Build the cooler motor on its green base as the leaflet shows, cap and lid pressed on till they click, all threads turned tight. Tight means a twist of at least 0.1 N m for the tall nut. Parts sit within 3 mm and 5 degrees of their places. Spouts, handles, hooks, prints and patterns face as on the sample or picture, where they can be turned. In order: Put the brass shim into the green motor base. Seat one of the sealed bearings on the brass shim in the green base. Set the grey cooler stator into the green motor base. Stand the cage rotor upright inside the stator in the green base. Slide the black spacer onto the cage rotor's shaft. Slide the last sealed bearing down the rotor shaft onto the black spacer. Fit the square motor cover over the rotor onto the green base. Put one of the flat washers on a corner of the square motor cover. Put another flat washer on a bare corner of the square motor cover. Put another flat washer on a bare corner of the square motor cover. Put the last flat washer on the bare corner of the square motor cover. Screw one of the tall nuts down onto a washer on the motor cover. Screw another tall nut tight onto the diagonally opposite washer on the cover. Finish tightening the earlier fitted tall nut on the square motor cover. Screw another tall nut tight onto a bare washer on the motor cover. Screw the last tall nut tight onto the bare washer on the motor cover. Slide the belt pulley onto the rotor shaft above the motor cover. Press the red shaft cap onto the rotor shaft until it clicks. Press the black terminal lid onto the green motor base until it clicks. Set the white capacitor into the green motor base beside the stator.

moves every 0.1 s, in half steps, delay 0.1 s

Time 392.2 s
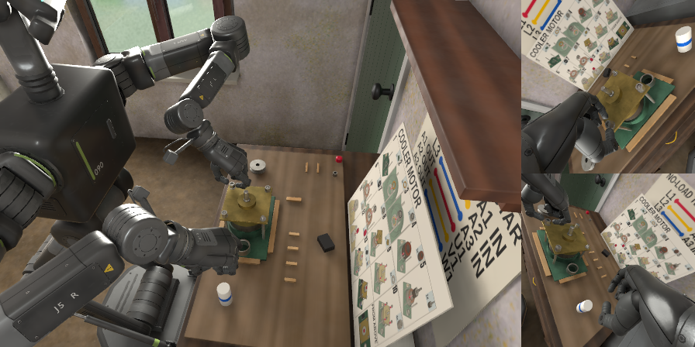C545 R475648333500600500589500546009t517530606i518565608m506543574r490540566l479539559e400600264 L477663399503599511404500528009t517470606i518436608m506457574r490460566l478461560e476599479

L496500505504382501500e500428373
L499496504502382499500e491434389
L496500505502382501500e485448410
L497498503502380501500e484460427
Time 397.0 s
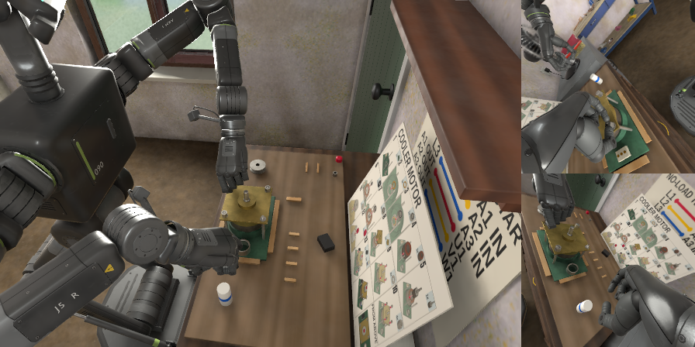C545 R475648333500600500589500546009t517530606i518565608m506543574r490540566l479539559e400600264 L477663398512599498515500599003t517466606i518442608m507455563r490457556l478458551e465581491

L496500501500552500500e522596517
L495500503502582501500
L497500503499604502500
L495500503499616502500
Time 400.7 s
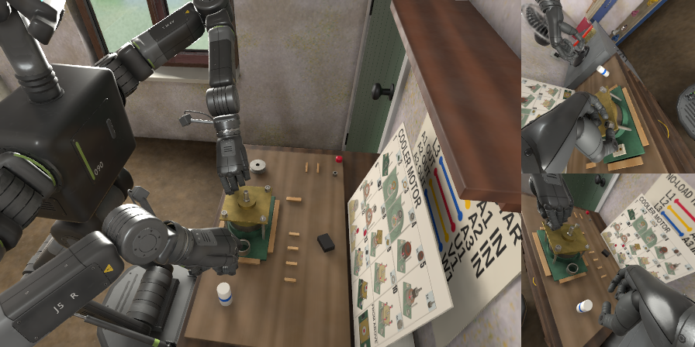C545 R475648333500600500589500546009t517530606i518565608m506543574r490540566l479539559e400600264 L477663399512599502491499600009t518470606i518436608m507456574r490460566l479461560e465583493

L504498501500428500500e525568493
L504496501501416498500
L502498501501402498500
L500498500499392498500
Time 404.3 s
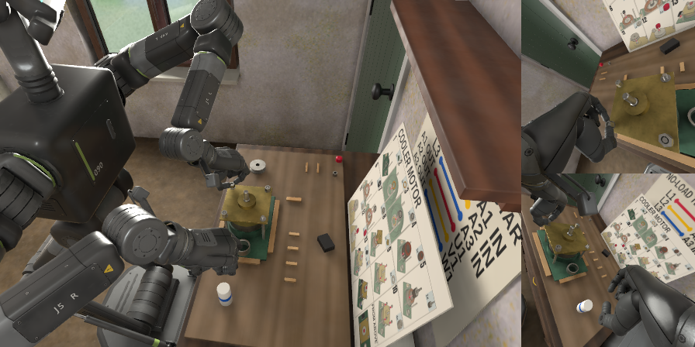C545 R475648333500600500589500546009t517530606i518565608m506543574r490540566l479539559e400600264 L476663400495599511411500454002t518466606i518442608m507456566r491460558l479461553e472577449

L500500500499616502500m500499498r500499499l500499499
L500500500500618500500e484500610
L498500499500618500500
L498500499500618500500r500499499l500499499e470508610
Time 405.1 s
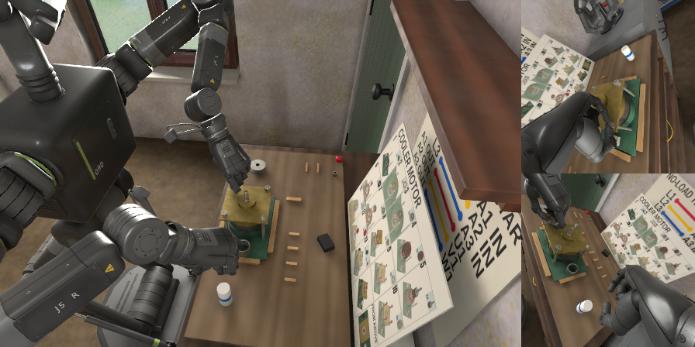C545 R475648333500600500589500546009t517530606i518565608m506543574r490540566l479539559e400600264 L477663399511599506455500589003t517466606i519442608m507455563r490458556l478458551e464574485

L495500503500554500500e475434451
L498500501500538500500e488466469
L498500499500526500500
L498498501499522502500
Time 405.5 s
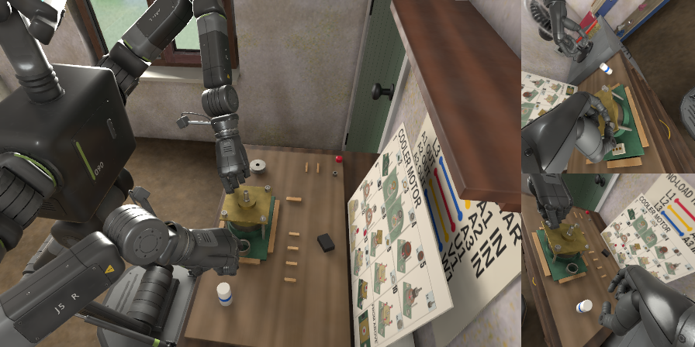C545 R475648332500600500589500546009t517530606i518565608m506543574r490540566l479539559e400600264 L477663399512599501489500599003t517466606i519442608m507455563r489458556l478458551e460564480

L498500501499522502500
L498500501502524501500
L498500501502524501500e517566534
L498500501501524502500
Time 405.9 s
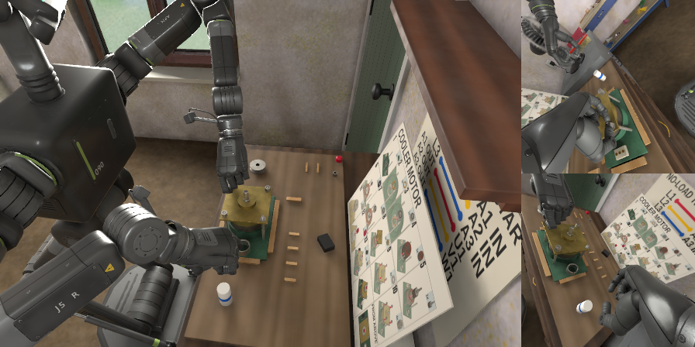C545 R475648333500600500589500546009t517530606i518565608m506543574r490540566l479539559e400600264 L477663398513599499508500600003t517466606i519442608m507455563r489458556l478458551e463576489

L498500501499522502500e514560525
L498500501500524500500
L498500501500546500500e519582512
L498500501500578500500
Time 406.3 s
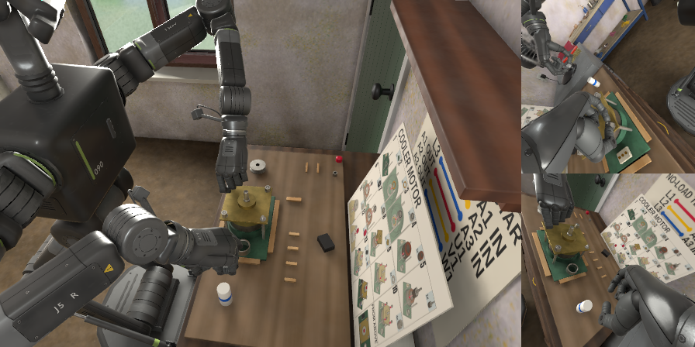C545 R475648333500600500589500546009t517530606i518565608m506543574r490540566l479539559e400600264 L477663398512599497524500597003t517466606i519442608m507455563r489458556l478458551e466588494

L497500503499602502500t503494497i501508495r500499500
L495500503500614500500
L495500503500610500500
L495500503499594502500e533520424
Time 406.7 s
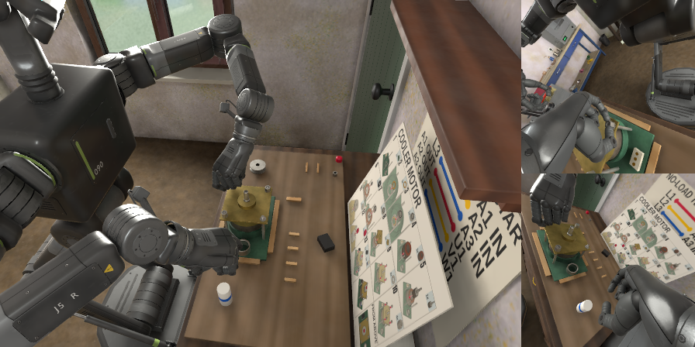C545 R475648333500600500589500546009t517530606i518565608m506543574r490540566l479539559e400600264 L477663398508599491576500565003t518466606i519442608m507455563r490457556l478458551e473603488

L497500503499566502500
L497500503500534500500
hold
hold
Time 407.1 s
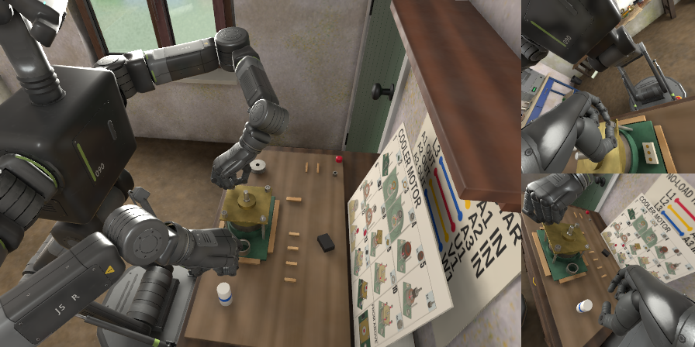C545 R475649332500600500589500546009t517530606i518565608m506543574r490540566l479539559e400600264 L476663398502599487597501523003t518466606i520442608m507455563r490457556l478458551e477606478

hold
Lt501495498i500506497
Lt500498499i500502499
Lt500501500i500499500
Lt500502500
Lt500503500i500498500
Lt500503500i500497500
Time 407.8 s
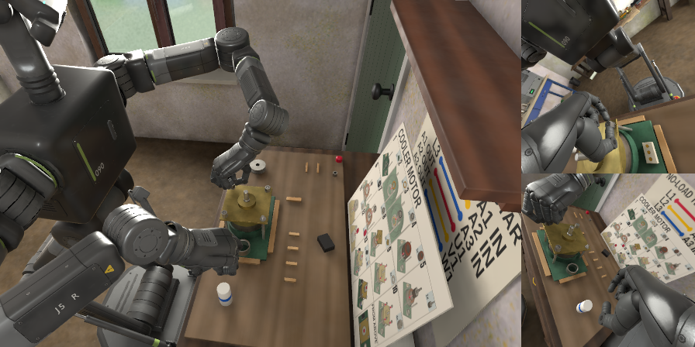C545 R475648333500600500589500546009t517530606i518565608m506543574r490540566l479539559e400600264 L476663398502599488598500521005t518468606i519441608m507455563r490457556l478458551e477606477

Lt500504501i500496500
Lt500502500i499496500m500501503r500501502l500501501
Lt500499500m500501507r500500504l501503503
Lt500499500m500502507r500501505l500501504
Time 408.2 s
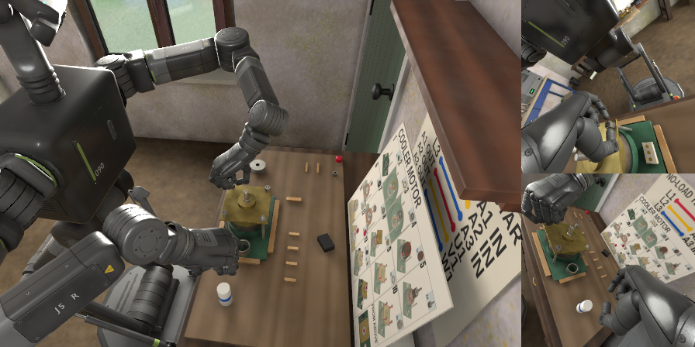C545 R475648333500600500589500546009t517530606i518565608m506543574r490540566l479539559e400600264 L476664398502599488598500521010t518472607i519438608m507455563r490457556l478458551e477606477

L499498504500494500500m500501507r500501503l500501503
L499498502500470500500m499500505r500503504l500499504
L499498502500442500500r500502504l501501504e482490547
L499498502501412498500r500501505l501501504
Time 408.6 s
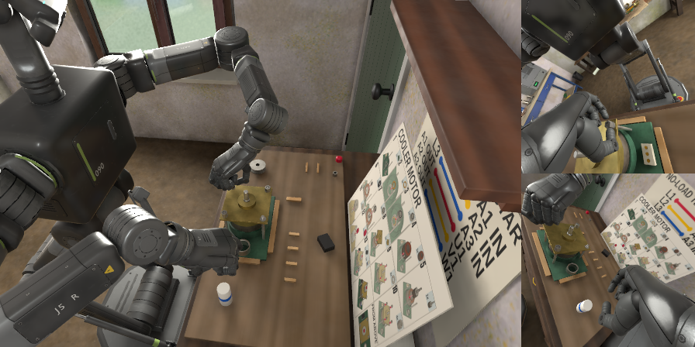C545 R475648332500600500589500546009t517530606i518565608m506543574r490540566l479539559e400600264 L476664398504599489594500533009t518471607i518436608m506457573r490460562l478460556e477606479

L499498504501396498500m500500501r500500502e463468575
L497498503498396499500r500500502
L499496502498404499500e466444546
L500496500498414499500e470426523
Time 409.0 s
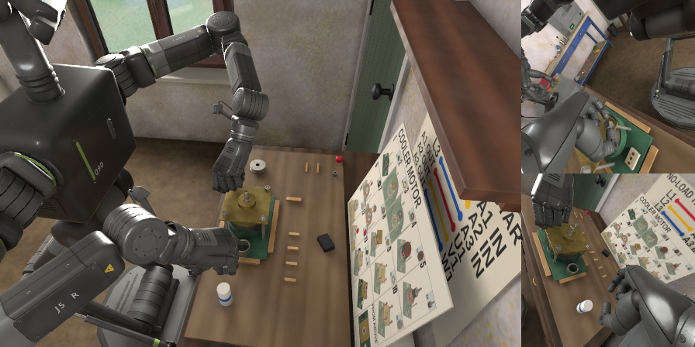C545 R475649333500600500589500546009t517530606i518565608m506543574r490540566l479539559e400600264 L477664398510599494560499580009t518471607i518436608m506457574r490460566l479461559e470601492

L500498500498428499500
L498500499499438502500
L499496502499442502500
L499498502500442500500e494472492
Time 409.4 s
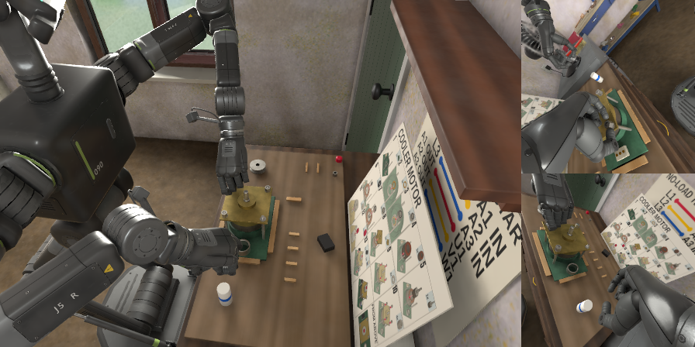C545 R475648333500600500589500546009t517530606i518565608m506543574r490540566l479539559e400600264 L477664398512599500507499600009t518471607i518436608m506457574r490460566l479461559e466588494

L498500501500440500500e506522508
L499498502500434500500e516558509
L503496503498428499500
L503498503498418499500
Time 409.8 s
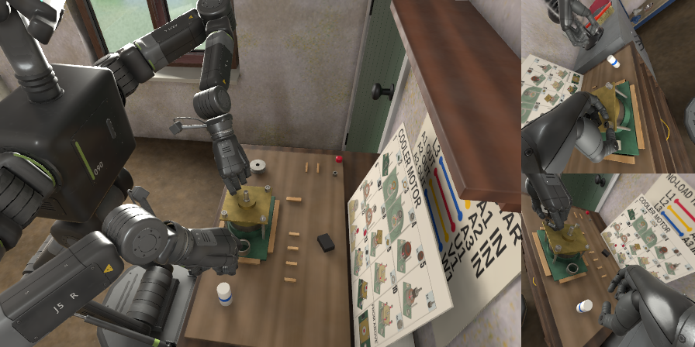C545 R475648333500600500589500546009t517530606i518565608m506543574r490540566l479539559e400600264 L477664399511599505465499594009t518471607i518436608m506457574r490460566l479461559e466589494

L500498500500404500500
L500498500500392500500
L500498500501384498500e543492383
L499500502501382498500
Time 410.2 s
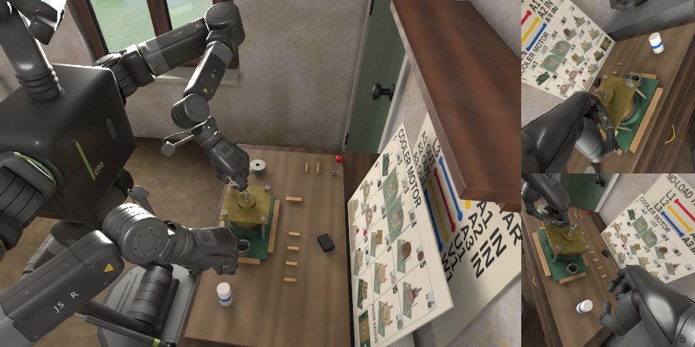C545 R475648333500600500589500546009t517530606i518565608m506543574r490540566l479539559e400600264 L477664399506599510415500552009t518471607i518436608m506457574r490460566l479461559e472593484

L498498501502380499500e527494372
L497500503502380501500e512484381
L496498505502382501500e501472398
L496498505502382501500e493474410
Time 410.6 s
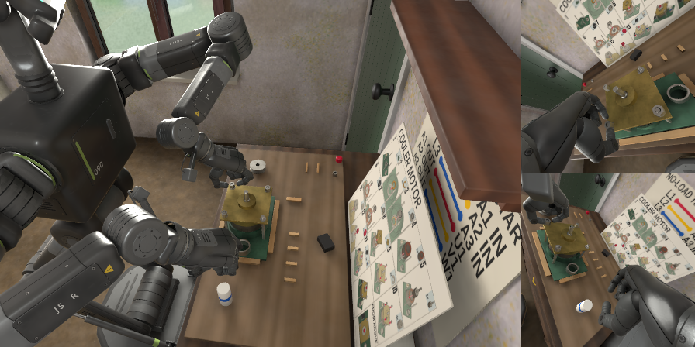C545 R475648332500600500589500546009t517530606i518565608m506543574r490540566l479539559e400600264 L477664399498599511401500483009t518471607i518436608m506457574r490460566l479461559e478591461

L497498503502380501500e485460423
L498500501502390501500e483462437
L498496501500406500500e484468456
L498498501500434500500e490482476
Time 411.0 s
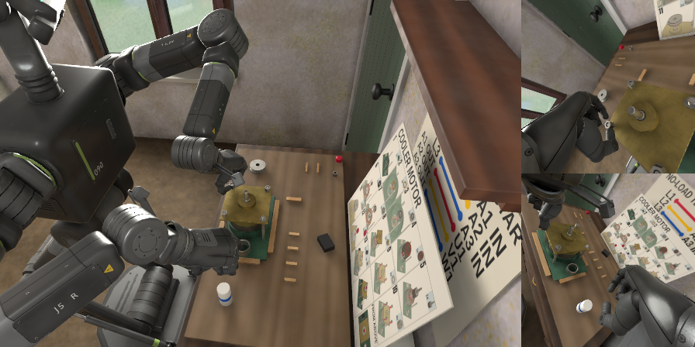C545 R475648333500600500589500546009t517530606i518565608m506543574r490540566l479539559e400600264 L476664400490599507443500418009t518471607i518436608m506457574r490460566l479461559e475584445

L499498504500468500500
hold
hold
hold
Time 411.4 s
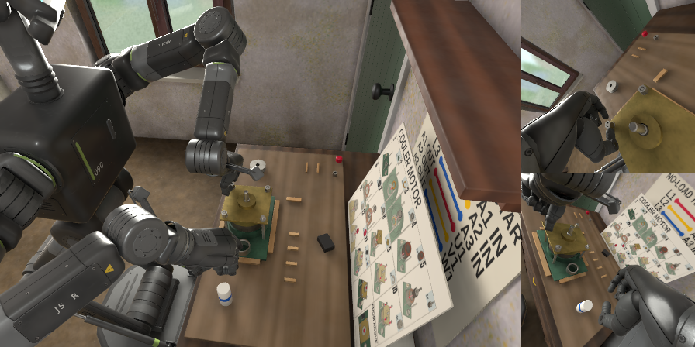C545 R475648333500600500589500546009t517530606i518565608m506543574r490540566l479539559e400600264 L476663400489599504470501405009t518471607i518436608m506457574r490460566l479461559e474582442

Lt500497500i500503500
Lt500494500i500505500
Li500505500
Lt499499500i500505500
Lt500502499i501505500
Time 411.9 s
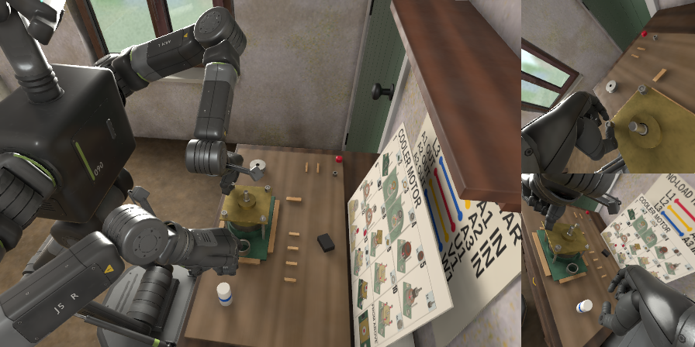C545 R475648333500600500589500546009t517530606i518565608m506543574r490540566l479539559e400600264 L476663399489599504469500405004t518467607i518440608m506457574r490460566l479461559e474582442

Li500501499
Lt500498498i500503498r500499499
Lt501493497i501504497m500500497r500500497l501499498
Lt500492496i501507496
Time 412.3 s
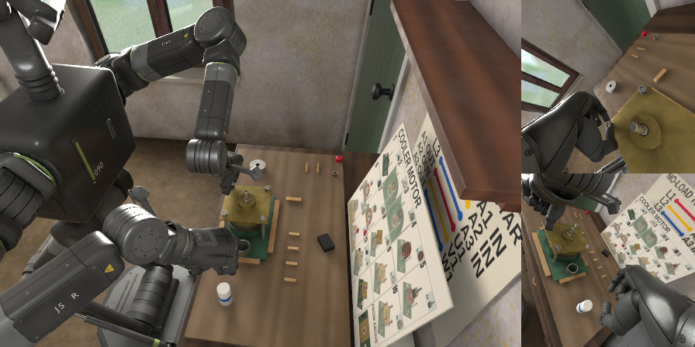C545 R475648333500600500589500546009t517530606i518565608m506543574r490540566l479539559e400600264 L476664400489599504469501405005t518469607i518442608m506457574r490460566l479461559e474582443

L498498501t500494497m500500497r500500497l501500497
L499498502500504500500t500493497i501508496m500500497r500500497l501500497
L499498502500528500500m500500497r500500497
L499498502498558499500m500500497r500500497l500500498
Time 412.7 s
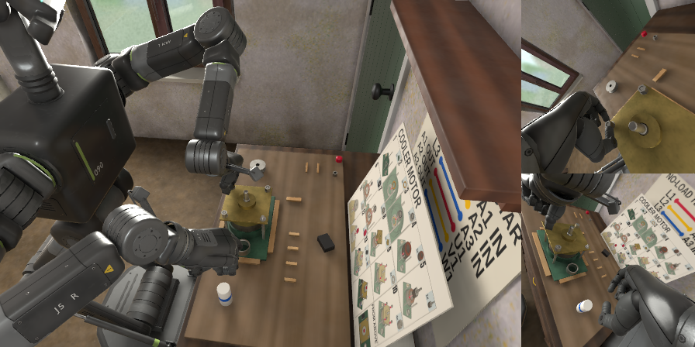C545 R475648333500600500589500546009t517530606i518565608m506543574r490540566l479539559e400600264 L476663399488599504468501405002t518467606i518443608m506457570r490460563l479461556e474582442

L499500502498588499500m500500497r500500497l500500498
L499500502500606500500e493474531
L499500502500616500500m500500497r500499497l500499498
L499500502500618500500
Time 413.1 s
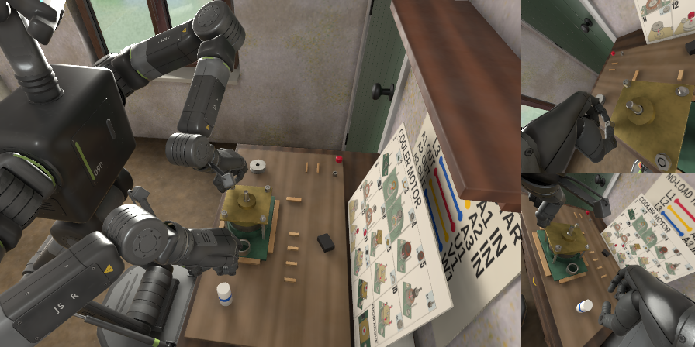C545 R475648333500600500589500546009t517530606i518565608m506543574r490540566l479539559e400600264 L476663400492599509425500434002t518467606i518442608m506457567r490460559l479461554e473579446

L500500500500620500500e493484581
L500500500500620500500m500499498r500499499l500499499
L500500500500618500500e484498610
L498500499500616500500
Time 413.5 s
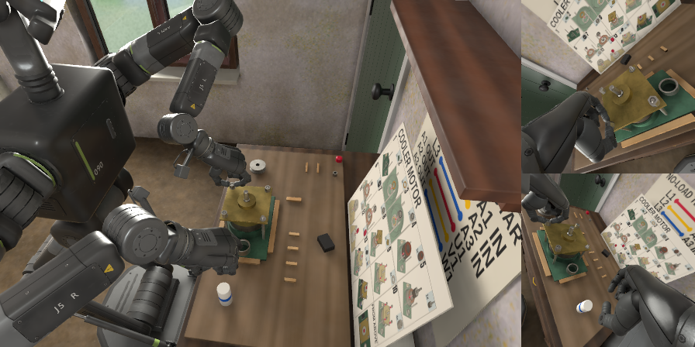C545 R475648333500600500589500546009t517530606i518565608m506543574r490540566l479539559e400600264 L477664399501599512401500511002t518467606i518442608m506456564r490459557l478459552e472576462

L498500501500618500500m500499499r499499499l500499499e469506614
L498500501500616500500
L498500501500598500500
L498500501499578502500e473470519
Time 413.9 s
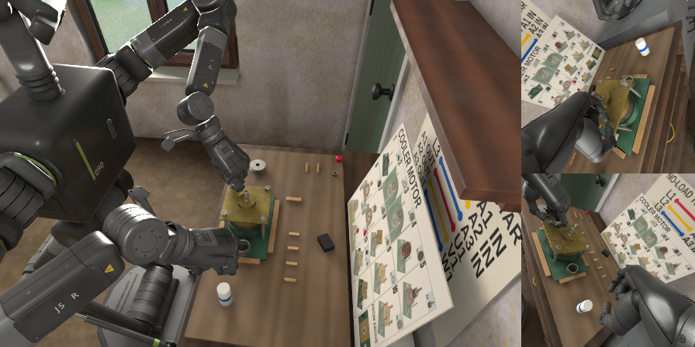C545 R475648333500600500589500546009t517530606i518565608m506543574r490540566l479539559e400600264 L477664399510599508439500579003t517466606i518442608m506455563r490458556l478458551e466576483

L495502503499568502500e473440479
L495500503499558502500e472422448
L497500503500542500500
L500498500500528500500
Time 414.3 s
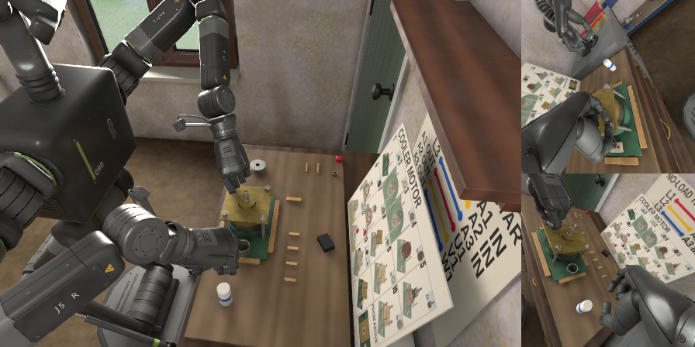C545 R475648333500600500589500546009t517530606i518565608m506543574r490540566l479539559e400600264 L477664399512599503480500598003t517466606i518442608m506455562r490458556l478458551e461566481

L500498500500522500500
L499500502498522501500
L499500502500522500500
L499500502502522501500e517568541
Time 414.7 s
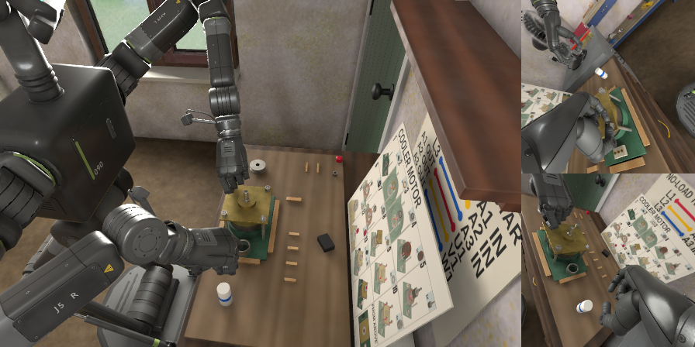C545 R475648333500600500589500546009t517530606i518565608m506543574r490540566l479539559e400600264 L477664398513599499503500600003t517467607i518443608m506455562r490458556l478458551e462572486

L499500502502522501500
L499500502499522502500
L499500502499524502500e511554520
L498500501500534500500e514568515
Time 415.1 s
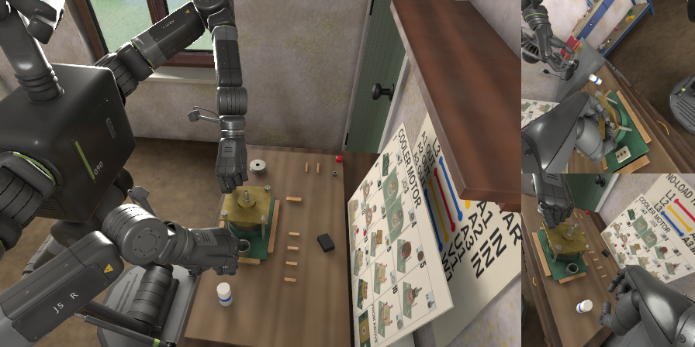C545 R475648333500600500589500546009t517530606i518565608m506543574r490540566l479539559e400600264 L477664398513599498517500599003t517467607i518443608m506455562r490458556l478458551e465583492

L498500501500562500500e525598507
L498500501500590500500
L497500503499610502500
L498500501499614502500e540542428
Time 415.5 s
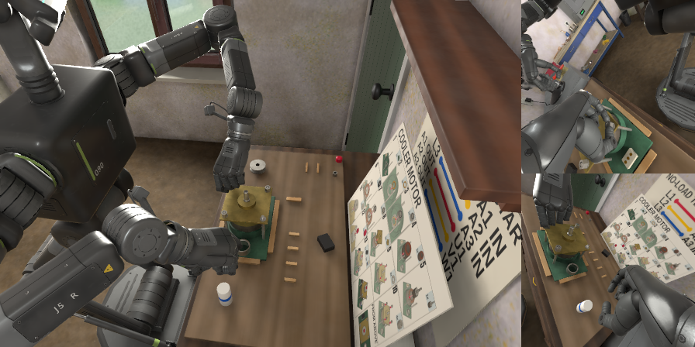C545 R475648333500600500589500546009t517530606i518565608m506543574r490540566l479539559e400600264 L477664398511599494555499584003t517467607i518442608m506455562r490458556l478458551e470600493

L498500501499604502500
L498500501500582500500
L498500501500550500500
hold
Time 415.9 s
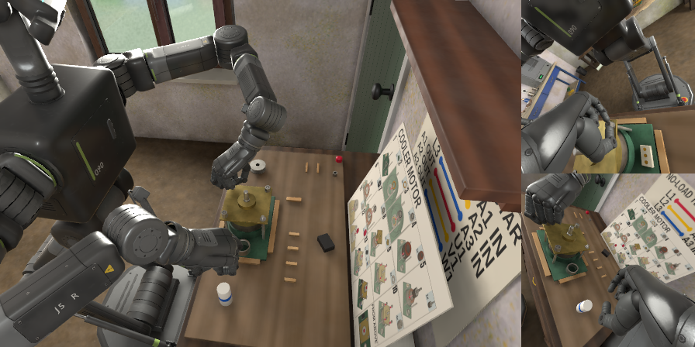C545 R475648333500600500589500546009t517530606i518565608m506543574r490540566l479539559e400600264 L476664398503599488595500530003t518467607i518443608m506455562r490458556l478458551e476607480

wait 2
Lt501496498i501504498
Lt501500500i500501500
Lt500501500i500499500
Lt500502500i500498500
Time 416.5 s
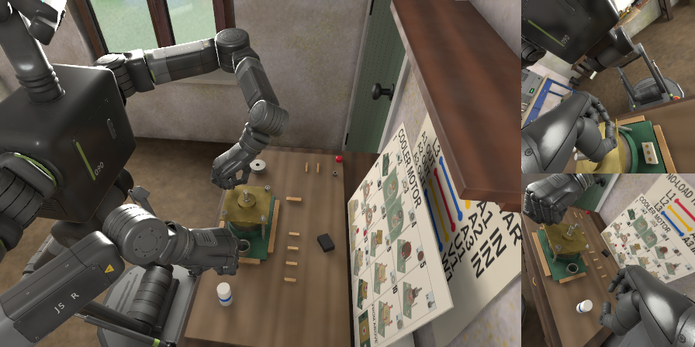C545 R475648333500600500589500546009t517530606i518565608m506543574r490540566l479539559e400600264 L476664398502599488598500521004t518467607i518442608m506455562r490458556l478458551e477607477

Lt500503500i500497499
Lt500504501i500497500
Lt499504500i499497500
Lt499501500i499496500m500501504r500501502l500501501
Lt500499499m500501506r500502506l501502505
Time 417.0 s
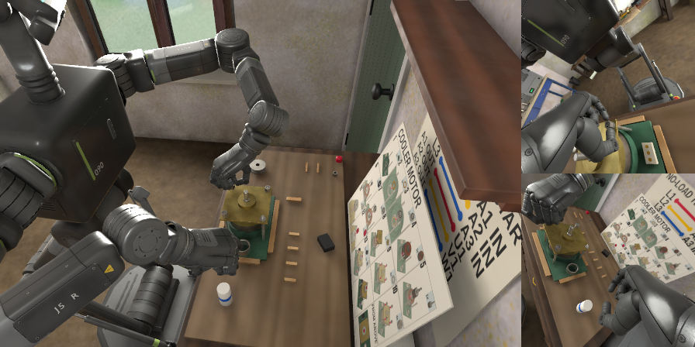C545 R475648333500600500589500546009t517530606i518565608m506543574r490540566l479539559e400600264 L476664398502599488598500521010t518471607i518439608m506455562r490458556l478458551e477607477

Ll500501503
Lm500500506l501502506
Lm500500506r500500502
L499498504500488500500r500500502e498494508
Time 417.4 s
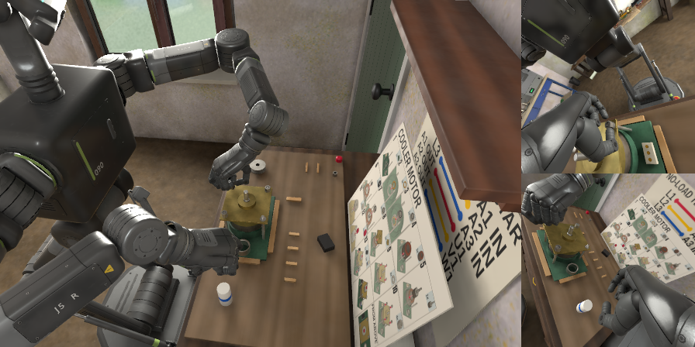C545 R475648333500600500589500546009t517530606i518565608m506543574r490540566l479539559e400600264 L476664398502599488598500521010t518470606i518436608m506456569r490460562l478460555e477607477

L499498502500468500500r500500502l500500502
L499498502501444498500m500500501r500500502
L499498502499424498500r500500502e473480563
L499498504498412499500m500500501l501500501
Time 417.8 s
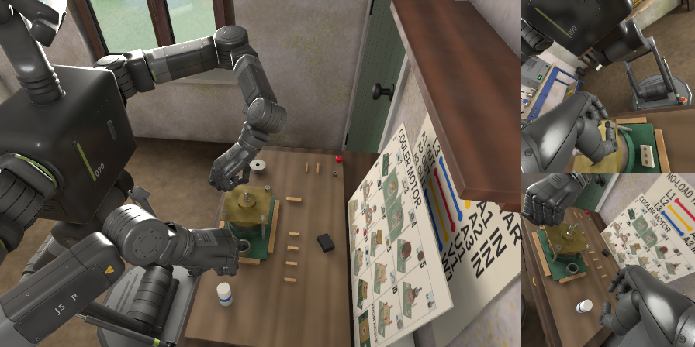C545 R475648332500600500589500546009t517530606i518565608m506543574r490540566l479539559e400600264 L476664398505599490592500540010t518470606i517435608m506456573r490460564l478461559e476606482

L499496504498408499500
L499498502500408500500e471462550
L500496500500410500500e471436529
L500496500498416499500e472414509
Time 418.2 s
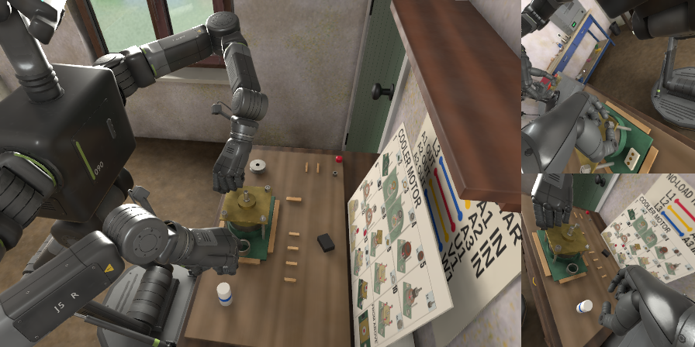C545 R475648333500600500589500546009t517530606i518565608m506543574r490540566l479539559e400600264 L477664398510599493558499582010t518470606i517435608m506456574r490460566l479461560e469600494

L499498502498428499500
L499496502498438499500e484440489
L499500502499440502500e497484497
L499500502499438502500e507530504
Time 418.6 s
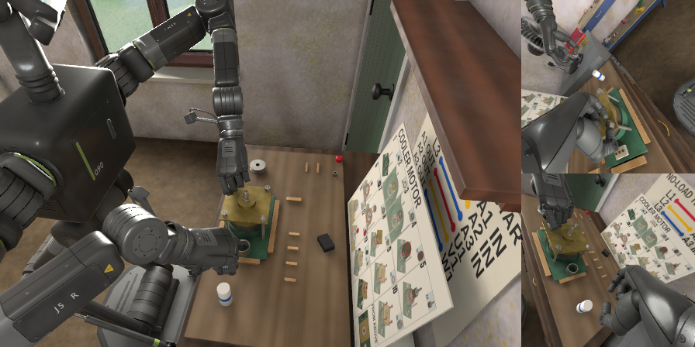C545 R475648333500600500589500546009t517530606i518565608m506543574r490540566l479539559e400600264 L477664399513599500502500600010t518470606i517435608m506456574r490460566l479461560e465585494

L501498502500434500500e515556505
L503498503501424498500
L503496503499414498500
L500496500498410499500
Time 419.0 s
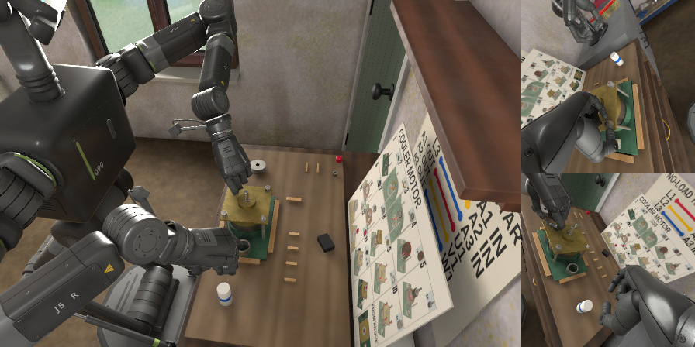C545 R475648333500600500589500546009t517530606i518565608m506543574r490540566l479539559e400600264 L477664399511599506458499591010t518470606i517435608m506456574r490460566l479461560e467592494

L498498501498408499500
L499498502500408500500e535494410
L499498504502408501500
L499498504502408501500e526494399
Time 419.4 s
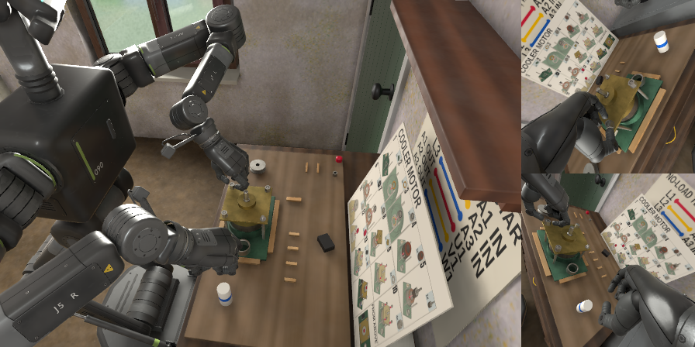C545 R475648333500600500589500546009t517530606i518565608m506543574r490540566l479539559e400600264 L477664399506599510413500550010t518470606i517435608m506456574r490460566l479461560e474594481

L497500503502406501500
L497500503502408501500e509482405
L495500503502408501500e497454405
L497498503502408499500e494460421
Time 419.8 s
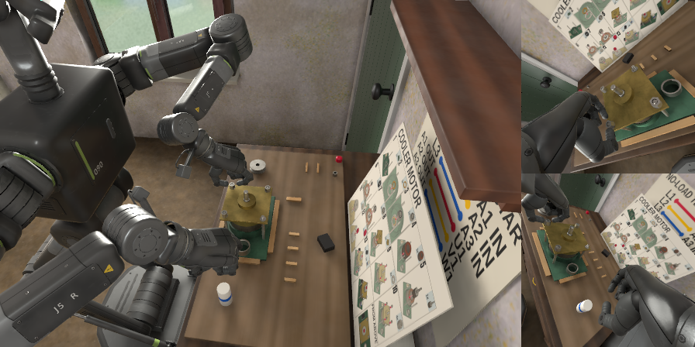C545 R475648333500600500589500546009t517530606i518565608m506543574r490540566l479539559e400600264 L477664400499599512400500496010t518470606i517435608m506456574r490460566l479461560e478593463

L495498503500408500500e496486436
L495500503500408500500e491478445
L497498503500408500500e486470448
L498496501500416500500e484468456
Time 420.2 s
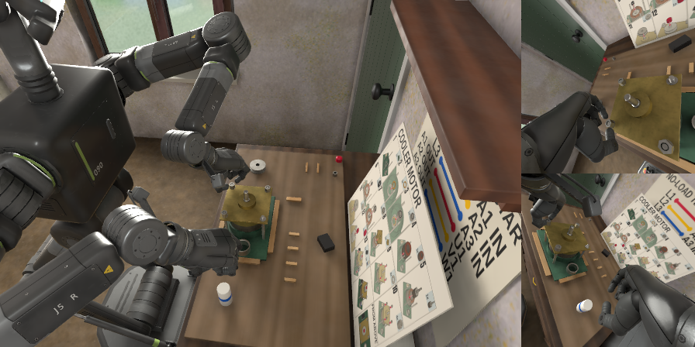C545 R475648332500600500589500546009t517530606i518565608m506543574r490540566l479539559e400600264 L476664400492599509421500438010t518470606i517435608m506456574r490460566l479461560e476587449

L498498501500430500500
L498498501500454500500
L498498501500478500500
hold
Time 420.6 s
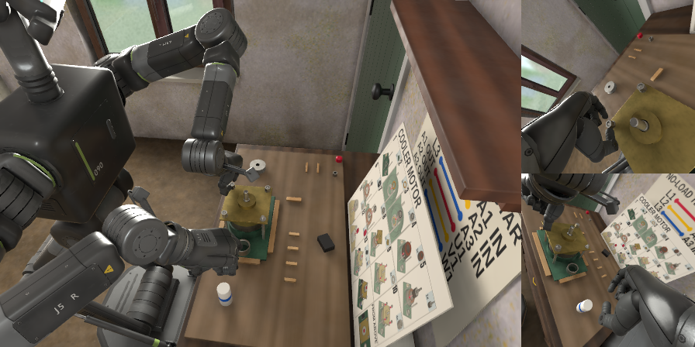C545 R475648332500600500589500546009t517530606i518565608m506543574r490540566l479539559e400600264 L475664399489599504467500406010t518470606i517435608m506456574r490460566l479461560e475583443

hold
Li500501500
Lt500495500i501505500
L499500504
Li501505500
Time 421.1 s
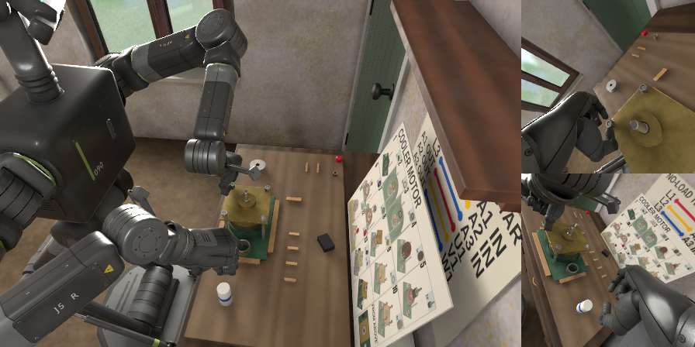C545 R475648333500600500589500546009t517530606i518565608m506543574r490540566l479539559e400600264 L475664399489599504469500405006t518468606i518438608m506456574r490460566l479461560e475584443

Lt500501500i500505500
Lt500503500i500505500
Lt500502500i500501500
Lt501490495i502509494m500500498r500499499l500500498
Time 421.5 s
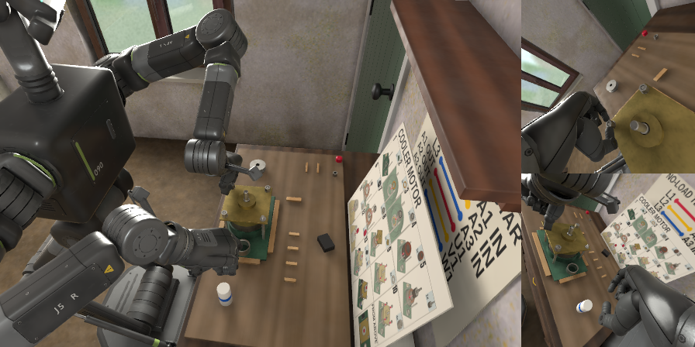C545 R475648333500600500589500546009t517530606i518565608m506543574r490540566l479539559e400600264 L475664400489599504469500405004t518469606i518443608m506456574r490460566l479461560e475584443

Lt502479489i504518487m500500497r500500497
Lt503474484i505522482m500500497l501500497
Lm500500497r500500497
Lt504473482i506525480m500500497r500500497l501499497
